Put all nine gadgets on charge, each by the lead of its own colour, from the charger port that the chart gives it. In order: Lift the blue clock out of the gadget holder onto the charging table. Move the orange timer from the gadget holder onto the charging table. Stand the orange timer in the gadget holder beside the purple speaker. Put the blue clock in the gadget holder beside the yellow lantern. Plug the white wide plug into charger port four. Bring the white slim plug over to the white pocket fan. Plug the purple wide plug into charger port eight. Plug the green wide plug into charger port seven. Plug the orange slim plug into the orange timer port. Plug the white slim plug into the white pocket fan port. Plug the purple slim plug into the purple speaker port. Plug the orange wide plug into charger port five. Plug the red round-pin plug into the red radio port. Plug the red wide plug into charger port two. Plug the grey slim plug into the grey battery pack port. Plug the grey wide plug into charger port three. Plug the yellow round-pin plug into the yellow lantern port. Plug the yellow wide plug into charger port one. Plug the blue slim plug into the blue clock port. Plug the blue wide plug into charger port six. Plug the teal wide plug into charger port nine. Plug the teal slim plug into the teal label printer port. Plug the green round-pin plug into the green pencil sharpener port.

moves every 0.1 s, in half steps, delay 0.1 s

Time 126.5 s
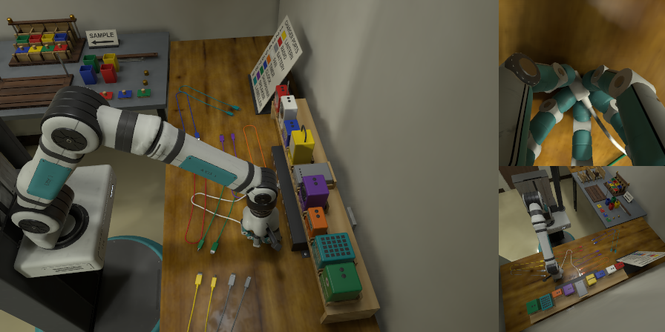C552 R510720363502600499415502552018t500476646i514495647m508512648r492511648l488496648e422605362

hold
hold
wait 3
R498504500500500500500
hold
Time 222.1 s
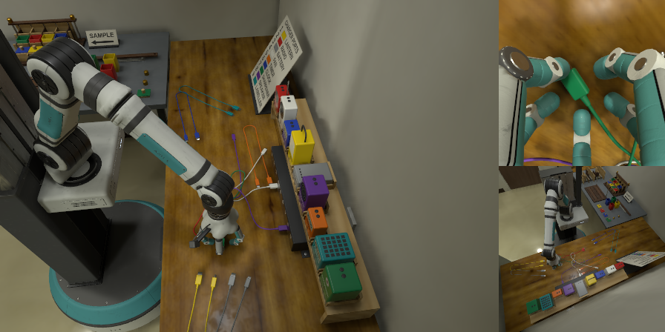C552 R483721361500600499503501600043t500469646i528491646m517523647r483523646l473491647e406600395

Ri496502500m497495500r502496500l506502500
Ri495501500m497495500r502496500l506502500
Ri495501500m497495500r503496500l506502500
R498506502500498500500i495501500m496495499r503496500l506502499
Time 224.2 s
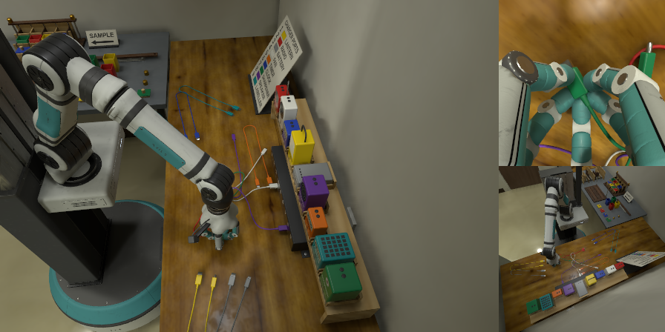C552 R483716362500600498502502600014t500476645i515495646m507508645r493508644l487496647e403599397

R498498500l512504493
hold
Ri491503495m496495497r503497498l511503494
Rt500500501i493502496m497497498r502498499l509503495
R498496500t500499501i494502498m497498499r501499500l507502497
Ri495502498m498498499r501500500
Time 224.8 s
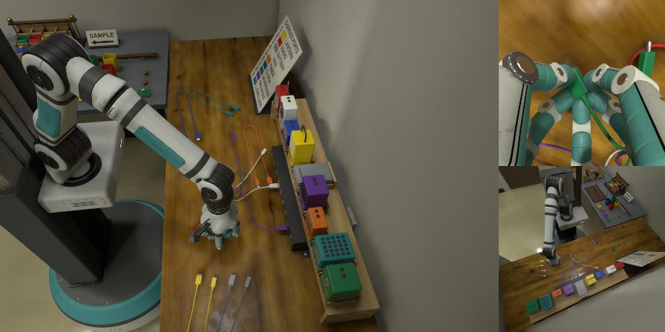C552 R482716362499600498502502600015t500476645i515495647m507509645r493509644l487496647e403599397

Rt500499500m498498499l507502497
Ri495501498m498498499r501500500l506502497
hold
hold
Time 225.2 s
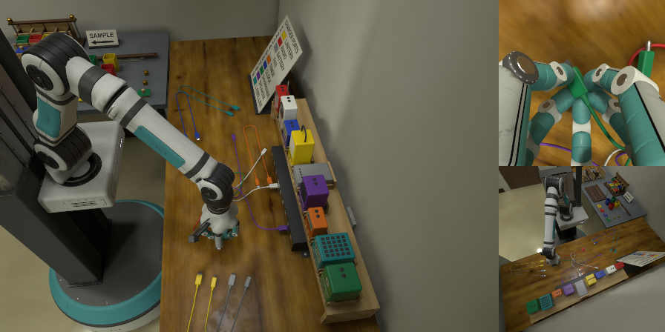C552 R482715362499600498502502600016t500475645i515495647m508509646r493509645l487496648e403599397

R498496500t500502500i491503496m496495497r503497498l510503495
Rt500505498i487504493m493492494r505493495l514504492
R498494500m493491494
Ri487504493r505493496l515504492
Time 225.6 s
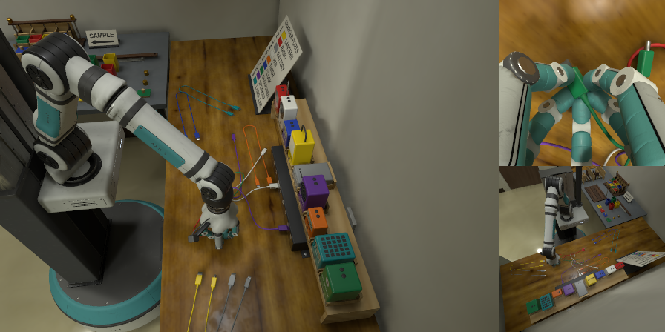C552 R482715362499600498502502600014t500476645i514496647m507508645r493508645l487496648e403598397

Rr505494496
hold
hold
Rt500503499i490503495m495495497r503496498l512504494
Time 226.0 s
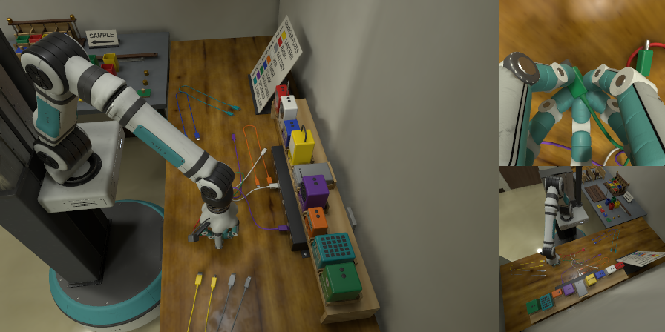C552 R482715362499600498502502600013t500476645i514495647m507508645r494508645l487496648e403598397

R500496500t500501500i492503496m496496498r502498499l510503495
Ri493502496m497497498r502499499l509503495
R498496500i493502497m497497498r501499499l508503496
Rt500500501i494502497m498498499r501499500
Rr501500500l507502496
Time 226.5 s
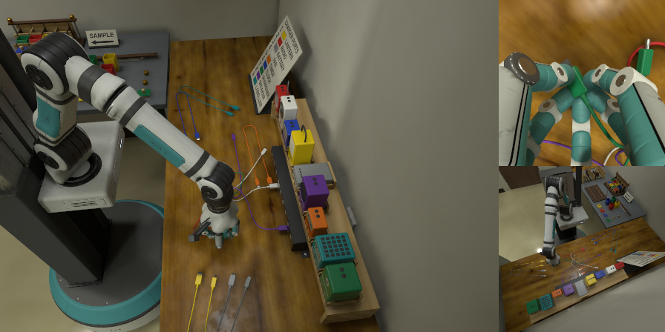C552 R483714362499600498502502600014t500476646i515495648m507508646r493508645l487496649e403598397

Ri494502498
Rl508502497
hold
Rt500502499i492502496m496496498r503498499l510503496
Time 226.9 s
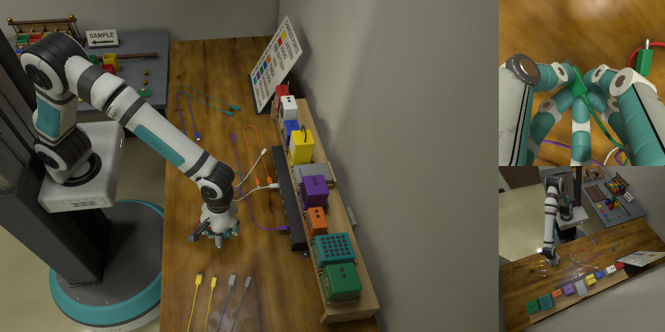C552 R483714362499600498502502600015t500476646i515495648m507509647r493509646l487496649e403598397

R498496500t500505497i487504493m493492495r506494496l515505492
Rt500507497i484505491m491489493r508491494l518506490
R498496498
R498496498
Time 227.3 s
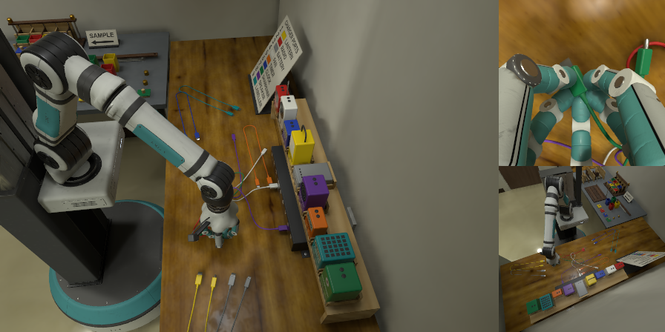C552 R482714362499600498502502600009t500480644i514495648m506507646r494506645l487496649e403598397

Rt500503499i484505491r506493495
Rm492491493l518506489
Ri484506491
Rm492491493
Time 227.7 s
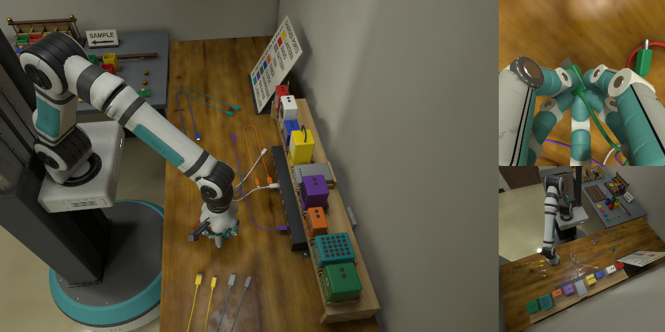C552 R482714361499600498502502600007t500482644i514495648m506506646r494506645l487496649e403598397

hold
R500496502498498498500i483506491r507493495l519506489
R502492504490494498500t500503499m491490493
R506486506482486496500i483506490
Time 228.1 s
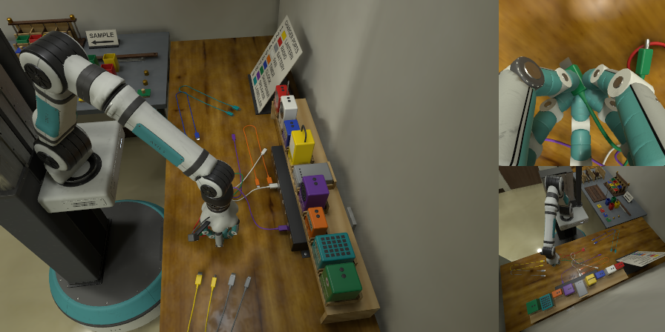C552 R483713362500600495500505600006t500482644i514495649m506506646r495505645l488496649e402598398

R508482508470476493500r507493494l519507489
R510478512462470489500i482507490r507492494l520507489
R510478512460466487500
R510478510462462485500m491490492
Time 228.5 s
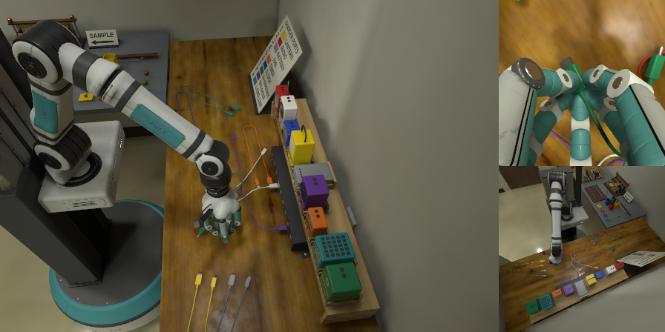C552 R486709363511595471481531593005t500483644i514495649m506505646r495505645l488495650e396594404

R510480510466460485500t500503499l521507489
R510480510468460483500i481507489
R510482510472458481500r507492494
R510482510474456481500l522508489
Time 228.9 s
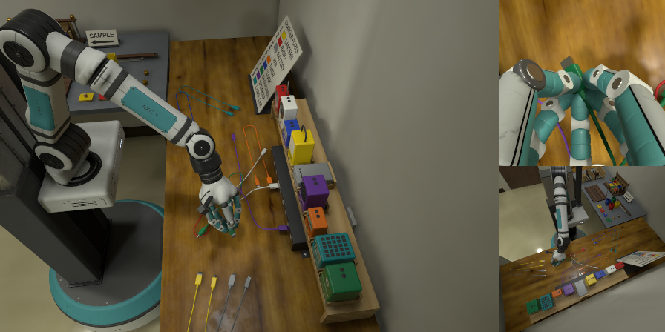C552 R489704365537581456458557570004t500484644i514495649m506505646r495504645l488495651e387592408

R512484510478454483500
R514484510484452486500m490489492r507492494
R516484510488450490500
R518486510492448494500
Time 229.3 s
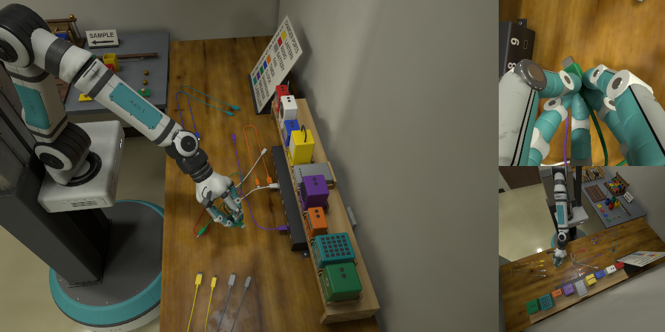C552 R493701368557573463445568548004t500485643i515494649m506505647r495504645l488496652e381590409

R520492512494446498500i480507489r508492494l523508489
R522500513494446500500
R526508513494446500500t500502499l523508488
R528512511494446500500
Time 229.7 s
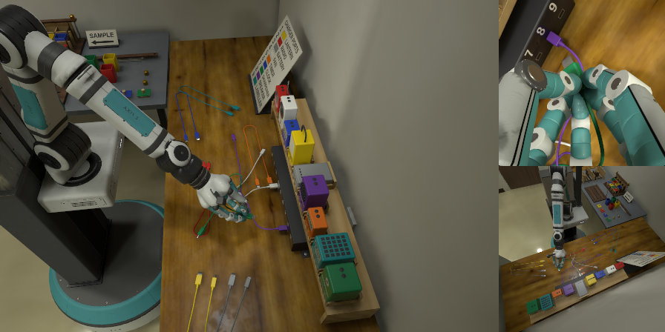C552 R498701372569571485431570519003t500486643i515494650m506505647r495504645l488496653e382591407

R528518509496448502500t500501500i481508489m490490492r507493494l522507488
R528524509498450506500i479508488m489489492r507492493l523508488
R526530509500464508500
R524532509502480506500t500501500m489488492r508491493l524508488
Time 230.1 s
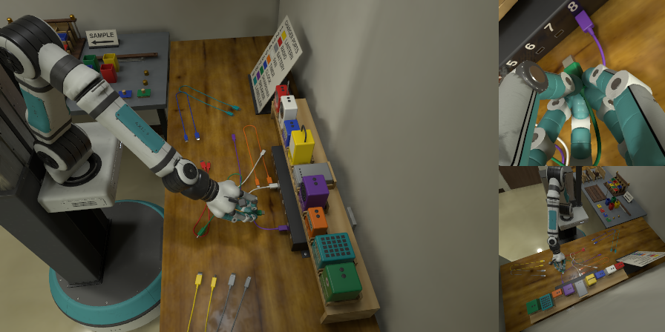C552 R504707375567574508426567492002t500487643i514494650m506505648r495504645l488496653e392594401

R516520506m489488492
R506506502500498500500i479508488m488487492
R498498500m488487492
hold
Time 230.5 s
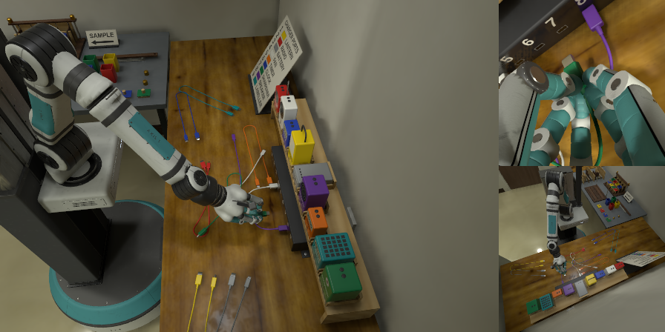C552 R507710376566575511426566490002t500487643i515494650m506504650r496504646l489496652e396595399

Rm487487491
Ri478509487
Rl524508488
Rm487487491
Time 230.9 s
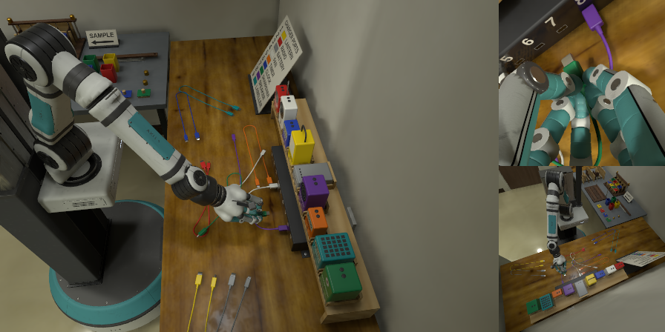C552 R507710376566575510426566490001t500487643i515494650m506504650r495504646l489496652e396595399

hold
Rt500502499
hold
hold
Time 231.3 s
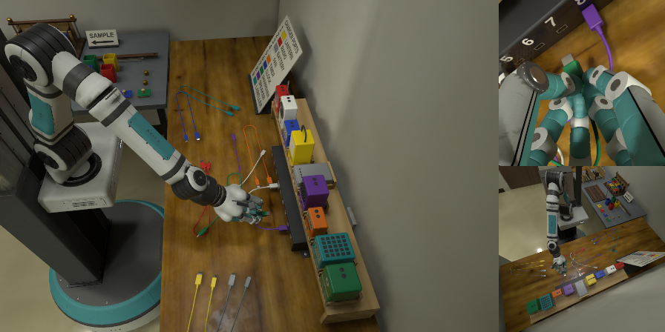C552 R507710376566575510426566490001t500487643i515495650m505504650r495503646l488495653e396595399

Ri478508488
R502500500
R512506500
R522514503502500500500m488487491r509491493
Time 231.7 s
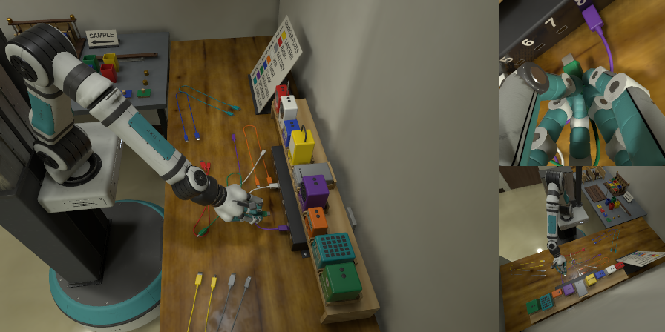C552 R508711376566575510426566490000t500488643i514495651m505504650r495503646l488495653e397596399

R528518503
R528516503502500502500
R528514503m488487490r510492492
R524514503
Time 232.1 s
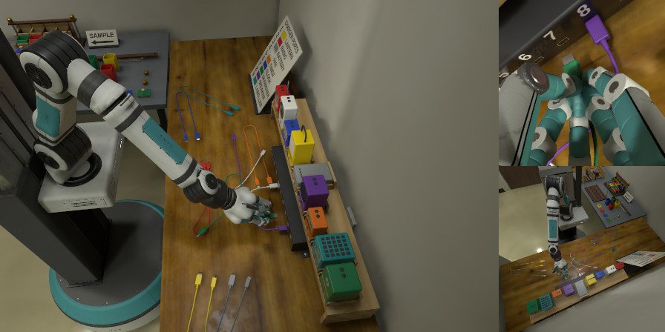C552 R514715376565575512425566491000t500488643i514495651m505503650r494502646l488494653e404599397

R514508502
hold
Rm488487491
hold
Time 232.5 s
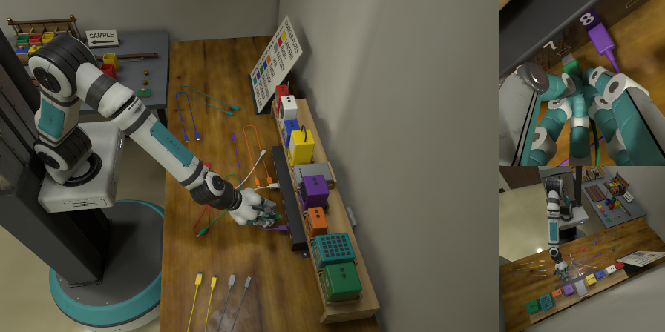C552 R516716377565575511425566491000t500488643i514495651m505503650r495503646l488494653e406600397

R500498500
R506500500500498496500
R510502498498494494500
R508504500
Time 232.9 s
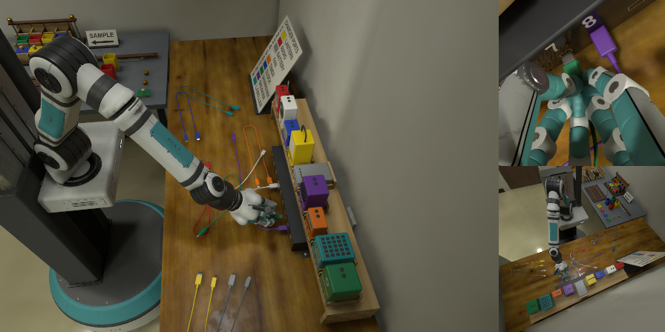C552 R518716377566574512427567489000t500488643i514495651m505503650r494502646l488494653e407600396

R504504502
R500502504
R500502502
R500502502
